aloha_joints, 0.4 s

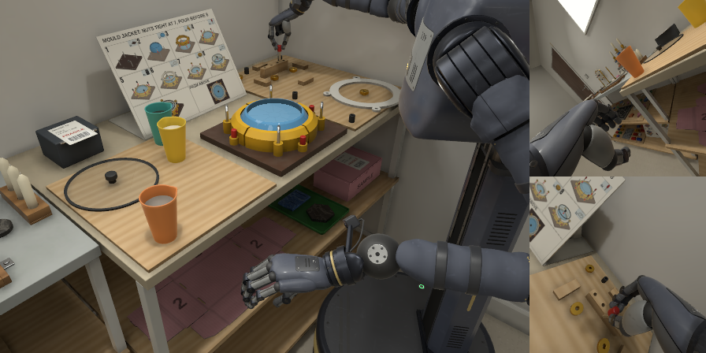R joints -5 76 15 76 76 -59 -5, 476 -666 920, 0 0 -100, 97 -22 0, 8, tips 15 35 125, 24 57 126, 6 58 125, -10 42 56, -22 42 51. L joints -45 31 10 128 -19 -24 53, 374 354 781, 50 7 -87, -86 -11 -50, 44, tips 15 -18 124, 21 -76 125, 4 -77 125, -12 -77 121, -27 -78 109. Torso joints 668. Base. Camera 291 866 1396, 13 -82 -56, -99 -15 -1
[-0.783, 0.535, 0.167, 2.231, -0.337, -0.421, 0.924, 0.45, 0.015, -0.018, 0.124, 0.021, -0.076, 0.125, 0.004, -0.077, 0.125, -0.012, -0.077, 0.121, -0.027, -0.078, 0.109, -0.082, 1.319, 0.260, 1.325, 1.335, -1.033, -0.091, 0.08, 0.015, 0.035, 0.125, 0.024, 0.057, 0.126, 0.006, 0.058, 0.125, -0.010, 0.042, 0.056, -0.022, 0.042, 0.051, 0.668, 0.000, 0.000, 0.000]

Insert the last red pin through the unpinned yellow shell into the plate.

[-0.783, 0.535, 0.167, 2.232, -0.336, -0.422, 0.924, 0.46, 0.015, -0.018, 0.124, 0.021, -0.076, 0.125, 0.004, -0.077, 0.125, -0.012, -0.077, 0.121, -0.027, -0.079, 0.109, -0.080, 1.301, 0.241, 1.464, 1.452, -1.073, -0.281, 0.00, 0.017, 0.047, 0.122, 0.022, 0.049, 0.123, 0.006, 0.053, 0.123, -0.010, 0.043, 0.056, -0.021, 0.042, 0.051, 0.667, 0.000, 0.000, 0.000]
